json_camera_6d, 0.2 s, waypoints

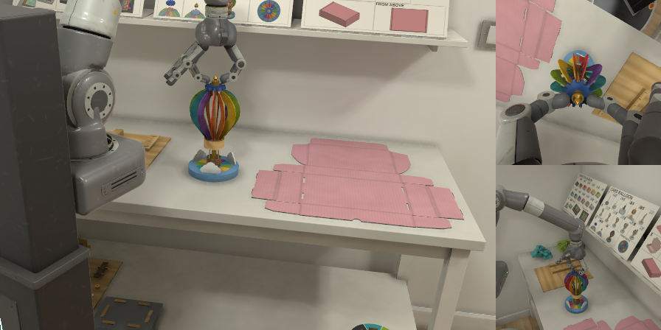R -91 -230 1462, -4 92 40, -97 5 -23, 27, tips 0 -26 158, 30 125 157, 0 24 160, -30 125 157. Base. Camera 666, 5 -91 -41
{"arm": {"position": [-0.091, -0.230, 1.462], "rotation": [0.228, 0.399, -0.888, -0.973, 0.051, -0.226], "gripper": 0.027, "thumb": [0.000, -0.026, 0.158], "index": [0.030, 0.125, 0.157], "middle": [0.000, 0.024, 0.160], "ring": [-0.030, 0.125, 0.157]}, "base": [0.000, 0.000, 0.000]}

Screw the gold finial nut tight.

{"arm": {"position": [-0.091, -0.231, 1.463], "rotation": [0.227, 0.399, -0.889, -0.973, 0.050, -0.226], "gripper": 0.027, "thumb": [0.000, -0.027, 0.158], "index": [0.030, 0.125, 0.157], "middle": [0.000, 0.024, 0.160], "ring": [-0.030, 0.124, 0.157]}, "base": [0.000, 0.000, 0.000]}
